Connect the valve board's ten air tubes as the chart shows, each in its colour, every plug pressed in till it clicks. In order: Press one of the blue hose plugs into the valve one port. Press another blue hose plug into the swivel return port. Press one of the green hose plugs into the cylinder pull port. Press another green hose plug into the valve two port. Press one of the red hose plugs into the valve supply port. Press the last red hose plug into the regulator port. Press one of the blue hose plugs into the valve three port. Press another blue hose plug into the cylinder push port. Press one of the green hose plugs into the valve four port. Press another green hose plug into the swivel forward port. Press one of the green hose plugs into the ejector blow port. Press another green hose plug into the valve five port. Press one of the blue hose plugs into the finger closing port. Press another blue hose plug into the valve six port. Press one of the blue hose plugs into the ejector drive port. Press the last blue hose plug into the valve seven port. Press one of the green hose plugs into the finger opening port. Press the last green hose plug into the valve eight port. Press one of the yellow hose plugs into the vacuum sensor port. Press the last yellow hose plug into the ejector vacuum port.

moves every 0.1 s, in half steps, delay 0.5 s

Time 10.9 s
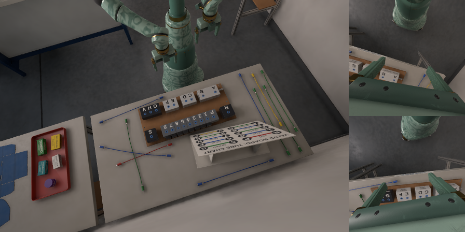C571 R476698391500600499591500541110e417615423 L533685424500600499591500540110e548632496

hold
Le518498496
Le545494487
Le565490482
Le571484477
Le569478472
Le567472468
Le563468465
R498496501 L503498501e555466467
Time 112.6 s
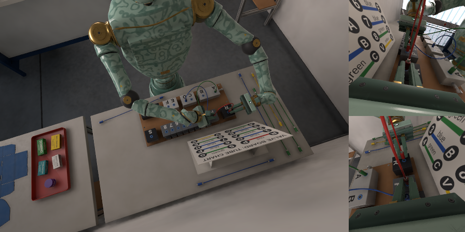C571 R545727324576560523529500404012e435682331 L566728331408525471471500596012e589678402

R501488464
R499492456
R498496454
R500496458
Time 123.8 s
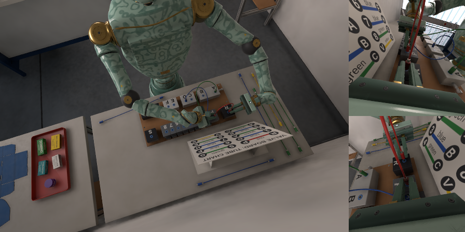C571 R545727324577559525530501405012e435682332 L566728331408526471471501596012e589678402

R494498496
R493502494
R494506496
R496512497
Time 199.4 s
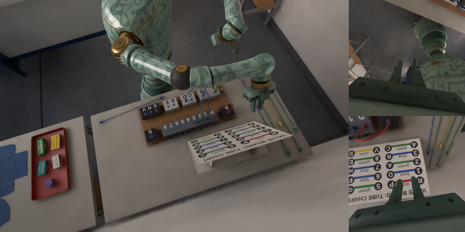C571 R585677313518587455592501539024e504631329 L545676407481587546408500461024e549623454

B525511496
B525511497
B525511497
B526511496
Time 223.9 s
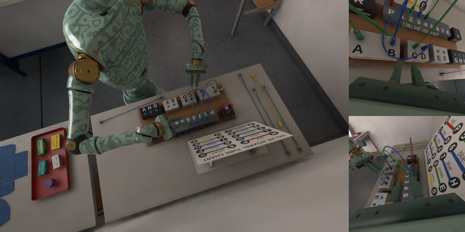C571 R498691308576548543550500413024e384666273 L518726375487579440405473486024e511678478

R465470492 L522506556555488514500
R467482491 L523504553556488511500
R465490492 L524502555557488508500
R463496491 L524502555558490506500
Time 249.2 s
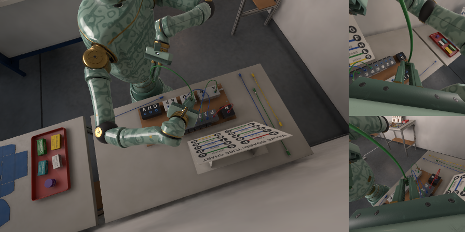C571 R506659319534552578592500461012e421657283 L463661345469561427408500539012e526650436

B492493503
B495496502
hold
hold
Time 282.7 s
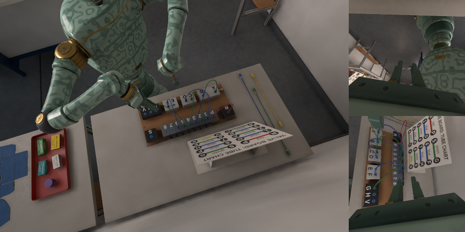C571 R472668315563576485541450424024e376643291 L486676378494580560400500490024e498612414

B521512507
B522513508
B524514508
B524515508
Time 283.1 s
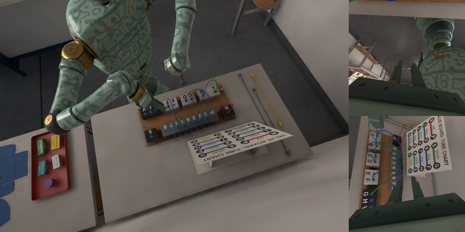C571 R482668315564576486542450424024e386643290 L495676379493580560401500489024e507612415

B525515509
B526515509
B527516509
B527516509
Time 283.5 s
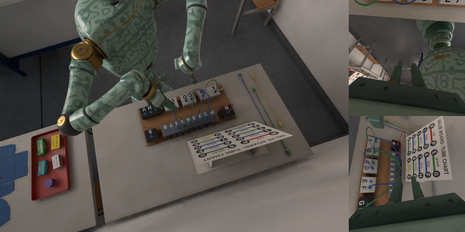C571 R495668316564576487544450425024e400643288 L506676380492580559401500487024e518612416

B528517510
B528517510
B528517510
B528517510
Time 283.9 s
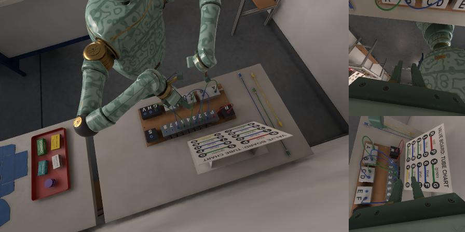C571 R510668317564576489546450426024e416643287 L520676381490580559401500484024e531612418

B529517509
B529517509
B528517510
B527516510
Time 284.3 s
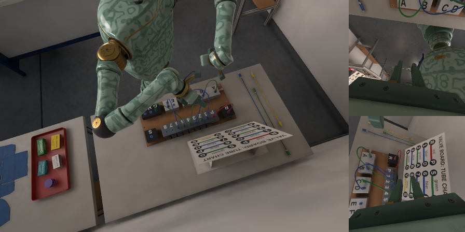C571 R527668319564576490548450428024e434643287 L535676383489580559402500481024e545612421

B527516509
B526516509
B526516509
B525515509
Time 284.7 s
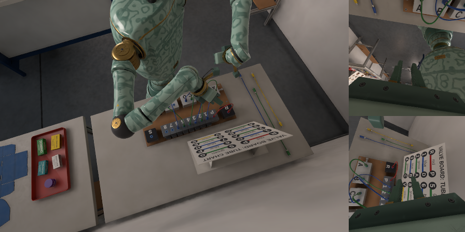C571 R544668321565576492550450429024e452643286 L551676386487580559402500478024e559612424

B524514508
B523513508
B522513507
B520512507
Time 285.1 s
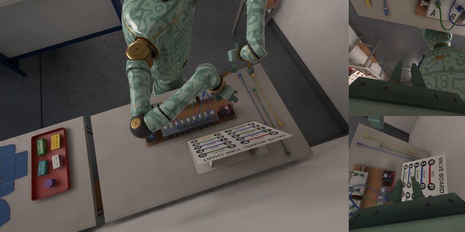C571 R560668324565576494552450431024e469643287 L565676389485580558403500476024e572612427

B519512507
B518511506
B516510505
B514508505
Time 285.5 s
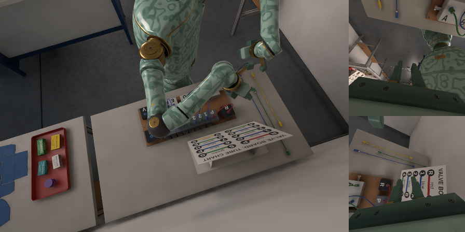C571 R574668327565576496554450432024e484643287 L577676392484580558404500473024e583612430

B513507505
B512507504
B510506503
B508505503
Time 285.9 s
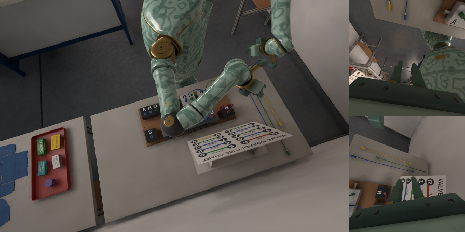C571 R585668330565576497555450433024e495643288 L587676394483580557404500472024e592612432

B506503502
B504502501
B502501501
hold
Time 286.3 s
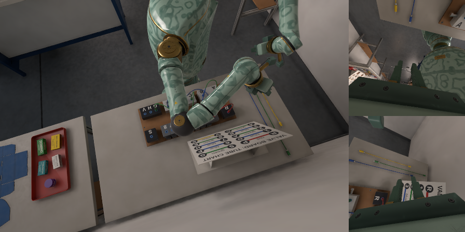C571 R593668331565576498556450434024e503643288 L594676396482580557404500470024e598612434

hold
hold
L498510501
L497524504
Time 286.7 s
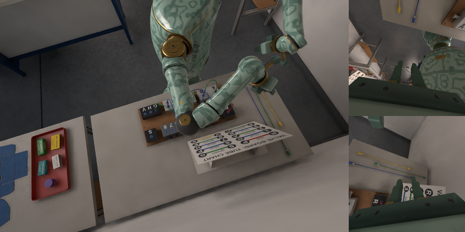C571 R596668332565576498556450434024e506643289 L597676397482580557405500470024e600612435

L495544504
L495564504
L495586504
L495598504497500499500
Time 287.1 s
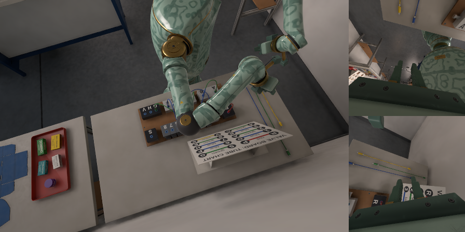C571 R596668332565576498556450434024e506643288 L596677397482580557405500470024e600613435

L494606505
L495606504
L495606503
L496602502
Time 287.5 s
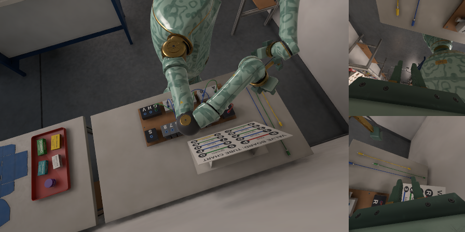C571 R596668332565576498556450434024e506643289 L596690397482580557405500470024e604621434

L498586501
L498568501497502499500
L499544503
L500524500
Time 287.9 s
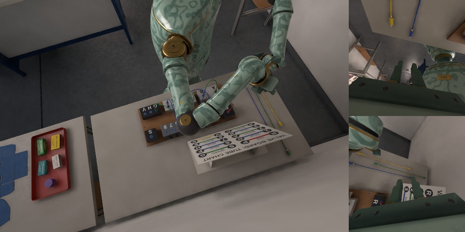C571 R596668332565576498556450434024e506643289 L595713398482580557405500470024e606637432

L500510500
hold
hold
hold
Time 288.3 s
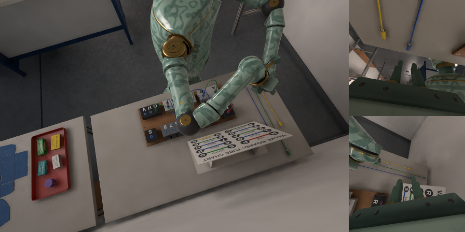C571 R596668332565576498556450434024e506643289 L595728398482581556404500470024e605647430

hold
hold
L500498500
hold
hold
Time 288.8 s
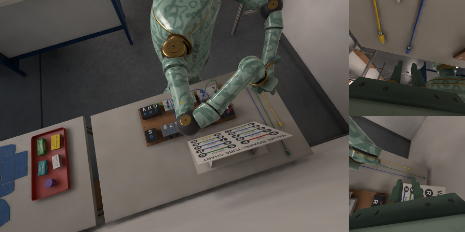C571 R596668332565576498556450434024e506643289 L595729398483581556404500471024e605648430

hold
L498506501
L497514504500498500500
L497528508
L500536509500498500500
L500540509
L498538505
L497534504
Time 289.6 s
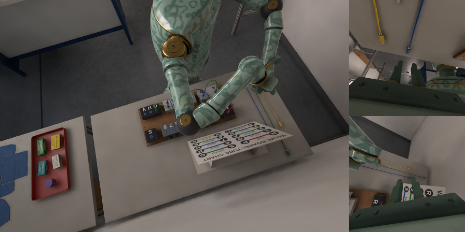C571 R596668332565576498556450434024e506643289 L595731398482581556405500470024e605649430

L499526503
L501518502
L500514500
hold
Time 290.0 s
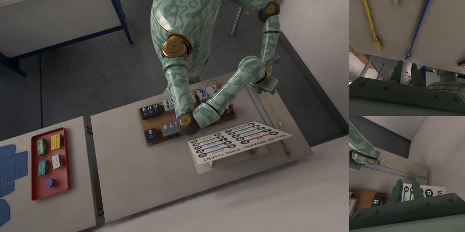C571 R596668332565576498556450434024e506643289 L595739400482581556405500469024e604655430

hold
hold
L500500500500500500476
L500498500
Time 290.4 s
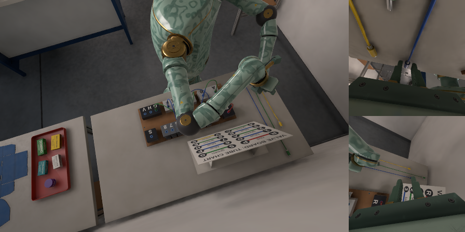C571 R596668332565576498556450434024e506643289 L595743400482581556405500469024e603658429

L498498501
hold
hold
hold
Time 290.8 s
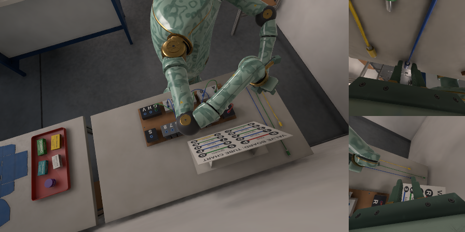C571 R596668332565576498556450434024e506643289 L595743400482581556405500469012e603658429

hold
hold
L500494500
L500488500
R500502500 L499478503
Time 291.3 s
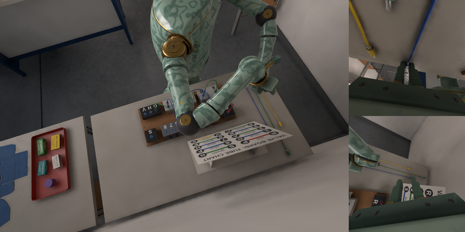C571 R596668332565576498556450434024e506643289 L595743400482581556405500469012e603658429

R503508501499498503500 L498472505
R505522502495492509500 L496468511
R512540503489486514500 L493470517
R520560504485480520500 L491474527
R524574504481476525500 L487480533
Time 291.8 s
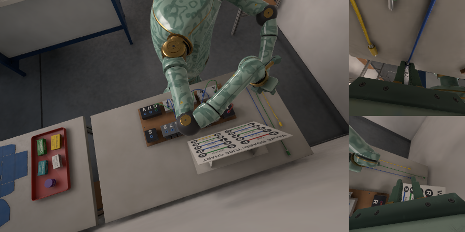C571 R596668332565576498556450434024e506643289 L595741400482581556405500469012e604656429

R528582502476472529500 L487484537
R527586501473470531500 L487486537
R526584499470468530500 L487488537500498500500
R526580499467468529500 L487488537
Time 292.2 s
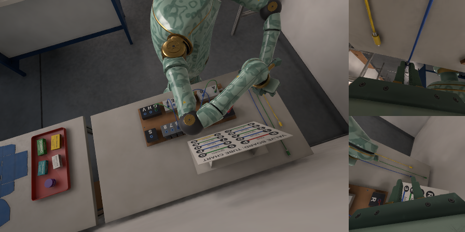C571 R599677332558582499567452443024e511645290 L593735404482581556405500469012e607651433

R526574499466468527500 L488488535
R525572497466466527500 L490488534
R524570495464466526500 L489488532
R524568495463466524500 L487488533
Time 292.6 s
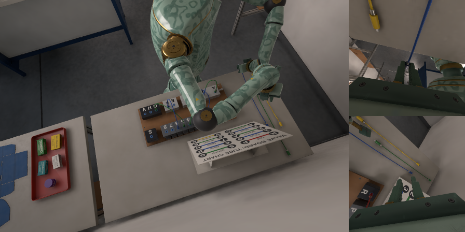C571 R605695332539592492586460469024e524646294 L591732411482581556405500469012e611647440

R525564497463468524500 L489490532
R525562497465468523500 L490492529
R521554497471474518500 L491496524
R514544498479480512500 L493502519
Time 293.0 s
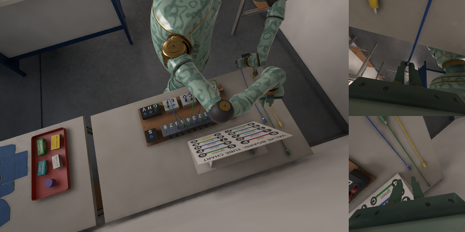C571 R611711331524594476597475500024e539646304 L588729418482581556405500468012e614645446

R508528498487488506500 L494506512
R503516501493494503500 L495506504
R500508500 L498504501
hold
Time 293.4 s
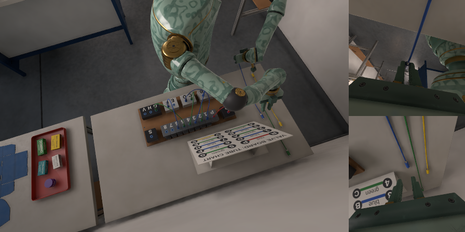C571 R616725330516589457596495526024e552649316 L586728425482581556405500468012e616644451

hold
hold
R501506502
R502516504
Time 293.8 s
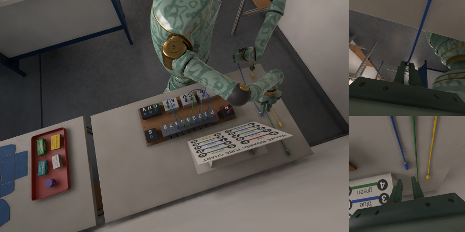C571 R617729330515586452595501532024e555651320 L585729426482581556405500468012e616645452

R503528505502498499500
R503536505
R502538504
R501536502
R499532503500498500500
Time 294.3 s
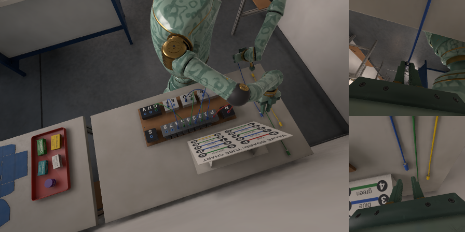C571 R618731330516587452595500532024e555652320 L585729426482581556405500468012e616645452

R498528501
R498520501
R500512500
R500506500
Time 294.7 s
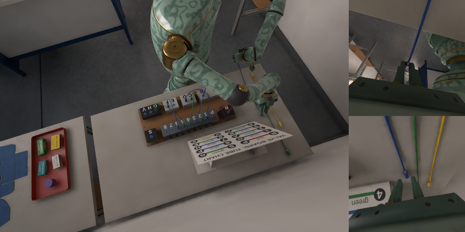C571 R618739331516587453595500532024e555658322 L585729426482581556405500468012e616645452

hold
R498506501500500500500
L500500500
hold
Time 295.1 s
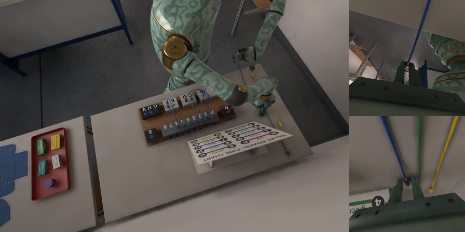C571 R618743331517587453594500533023e556661323 L585729426482581556405500468012e616645452

R500504500501500502477
R500502500
R498498501
hold
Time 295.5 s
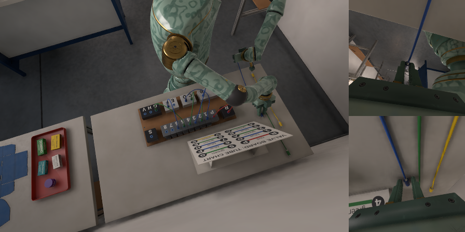C571 R618743331517586453594499533024e556661323 L585729426482581556405500468012e616645452

hold
hold
hold
hold
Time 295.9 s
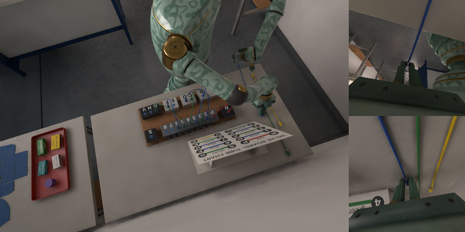C571 R618743331517587453594500533012e556661324 L585730426482581556405500468012e616645452

hold
R498494501 L499494498
R499486503 L501488497
R498474505 L502476495
R497464508501500497500 L501466493498500501500
R497448508503502496500 L501452493496500502500
R498430505506504495500 L500438496492500502500e505466524
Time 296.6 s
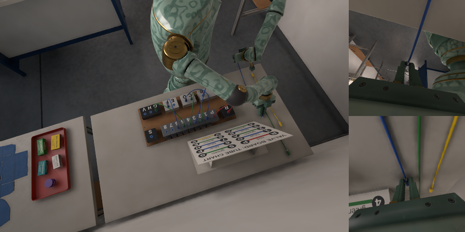C571 R618743331516587453594500533012e556660323 L585729426482581556405500468012e616644452

R501414502511508490500 L499424498488502503500
R503402501514508487500 L498416501484502503500
R504394500517510485500e469452462 L496412500480502505500
R504392498519512484500e465458464 L496412500478502506500
